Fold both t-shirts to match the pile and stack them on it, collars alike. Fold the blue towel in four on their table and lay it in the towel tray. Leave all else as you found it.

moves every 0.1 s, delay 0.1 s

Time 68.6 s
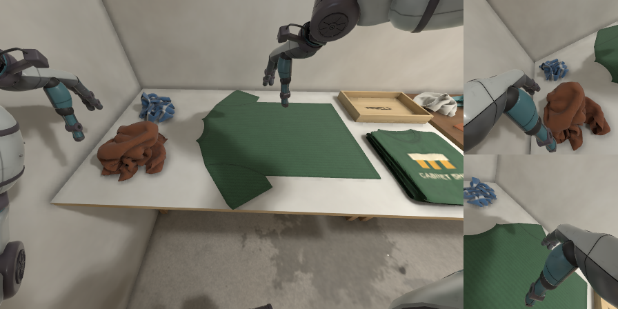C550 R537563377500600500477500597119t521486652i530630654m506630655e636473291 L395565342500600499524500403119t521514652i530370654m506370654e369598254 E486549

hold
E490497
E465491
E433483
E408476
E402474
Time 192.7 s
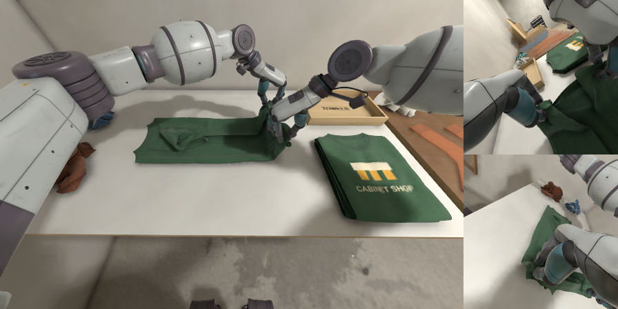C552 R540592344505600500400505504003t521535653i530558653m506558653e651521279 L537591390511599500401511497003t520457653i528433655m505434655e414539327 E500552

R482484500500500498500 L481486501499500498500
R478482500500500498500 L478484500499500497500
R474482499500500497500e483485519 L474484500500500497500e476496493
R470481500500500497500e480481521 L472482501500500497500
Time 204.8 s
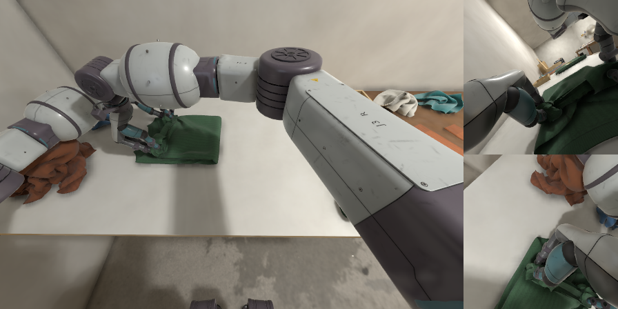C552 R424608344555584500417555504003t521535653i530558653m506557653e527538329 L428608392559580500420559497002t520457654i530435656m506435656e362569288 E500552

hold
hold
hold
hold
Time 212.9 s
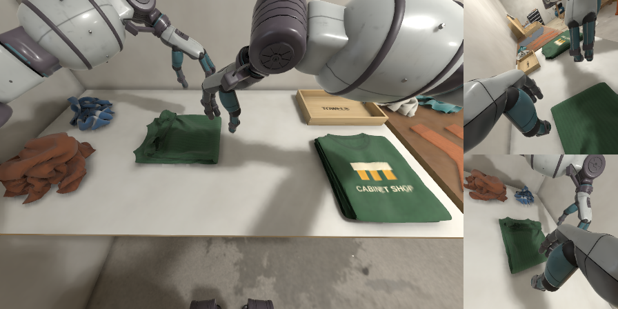C552 R492570339500600500433500574062t521517653i530599655m506599654e624531307 L465570392503600500400503497061t521482653i530401654m506401655e374536307 E500552

R499501500500510500500
R499501500500512500500 L501501500500501500500
R499500500500514500500e492493506 L502502500500501501500
R498501500501515500500 L502502500500502501500
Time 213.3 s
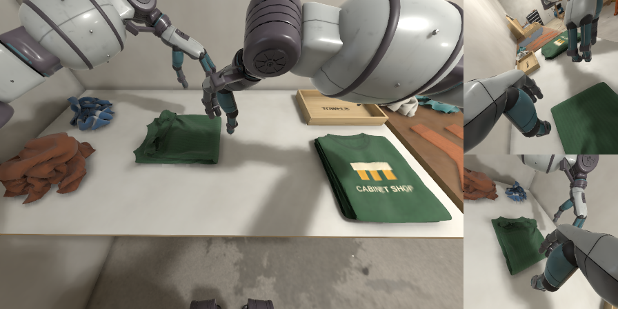C552 R492571339499600500444500583062t521517653i530599655m506599654e622530309 L466571392503600500400503498062t521483653i530401654m506401655e375537308 E500552

R498501500501516500500 L503502500
R498503500500516500500 L502503500500501500500
R498503501500517499500 L503504500500501500500
R497503500500517499500 L503504500500501500500
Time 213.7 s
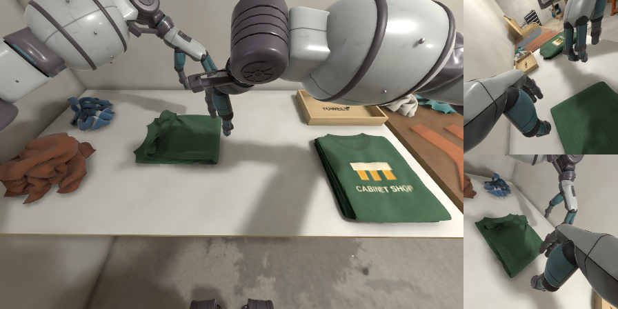C552 R492572339499600500465500594062t521517653i530599655m506599654e616530313 L467572392502600500400502500062t521483653i530401654m506401655e376537309 E500552

R497503500500516499500 L503505500500502500500
R497504500500516499500e482495511 L503505500
R497504501500516499500 L504505500500501501500
R496504501501517500500 L505505499500501501500
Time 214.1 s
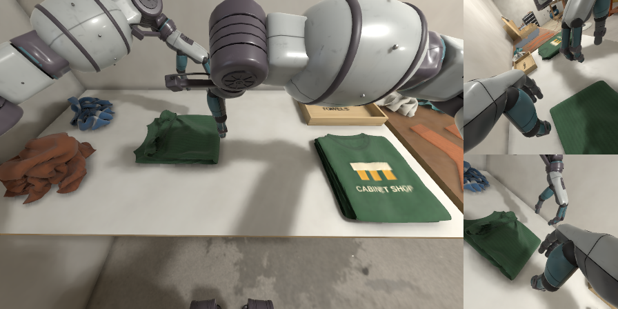C552 R490573339499600500488500599062t521517653i530599655m506599654e609529317 L468574392502600500400502502062t521483653i530401654m506401655e377538309 E500552

R496505500500517500500 L505506499
R496506500500516499500e480489510 L504507500500502500500
R496506500500516499500e480477509 L504507500
R496506500500516499500e479473508 L504507500
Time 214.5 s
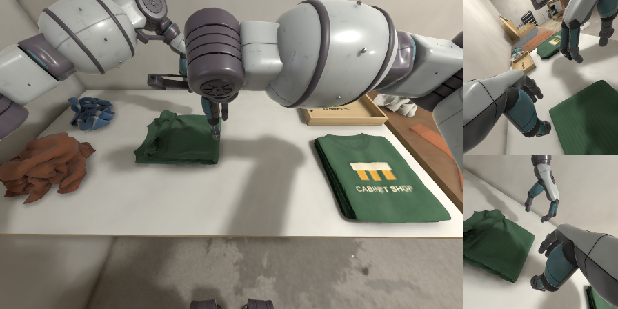C552 R489576339499600500511500599062t521517653i530599655m506599654e600525321 L470577392501600500400501505062t521483653i530401654m506401655e378540310 E500552

R496507500500516499500e478478508 L505508499500501500500
R496506501500516499500e477476507 L505507500501502500500e503501502
R496507501500517500500e477476506 L505509500e503499502
R496505501500517500500e476475505 L505507500500501501500
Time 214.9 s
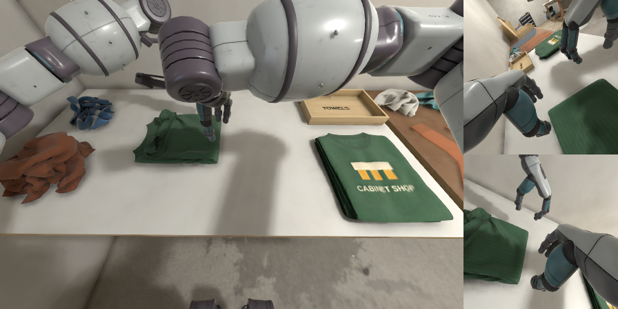C552 R488577339500600500532500595062t521517653i530599655m506599654e594517323 L472579392501600500400501506062t521483653i530401654m506401655e379540311 E500552

R496509500500516500500e476479504 L506512499500501501500
R496508501500516500500e476478503 L506510500500501500500
R496509501500516499500e476479503 L506510500500502500500
R496510501499516500500e476482502 L505511499500502501500
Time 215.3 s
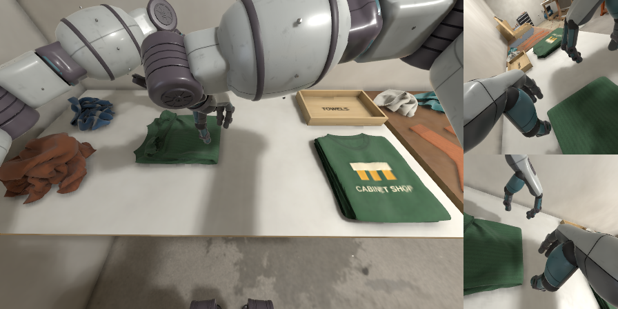C552 R486581340499600500556500583062t521517653i530599655m506599654e582507325 L474584392500600500400500508062t521483653i530401654m506401655e381542312 E500552

R495511502499516501500e477482501 L506512499
R495516501499516501500e477488502 L507516499501502502500
R495522502498516501500e479494503 L507521499501502503500
R496527503498516502500e481504504 L507523500500502503500
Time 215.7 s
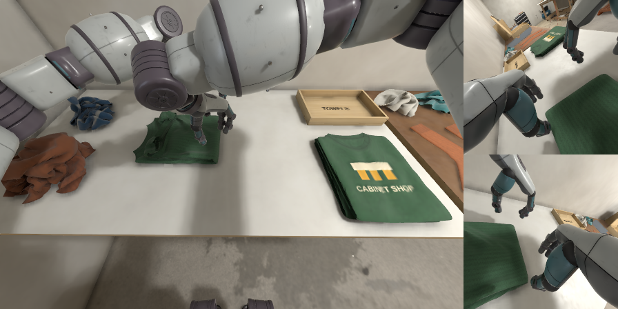C552 R484586340498600499572501570062t521517653i530599655m506599654e575502326 L476588392498600500401498510062t521483653i530401654m506401655e383543313 E500552

R496528503498515502500 L508525500500502502500
R496526502499512502500 L507524499500502502500
R496523503499510501500 L506519500
R497519502499508501500 L505515499501501501500
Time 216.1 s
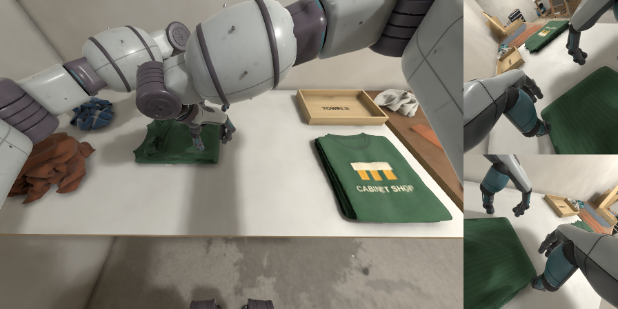C552 R482598341495600498585505552062t521517653i530599655m506599654e568508328 L479599391494600500401494513062t521483653i530401654m506401655e386547314 E500552

R498515501499507501500 L504512499501501501500
R498509500500505501500 L502509500
R499506500 L501505500
R499502500500501500500 L500502500
